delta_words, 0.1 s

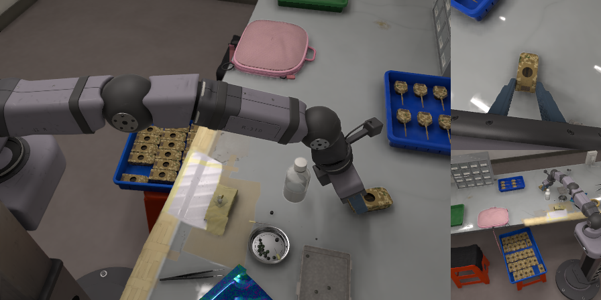R 271 693 456, 46 89 8, 18 0 -98, 45. Camera 1506, -1 76 65, 100 1 0

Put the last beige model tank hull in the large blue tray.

R left 2 up 12 away 1 close 5
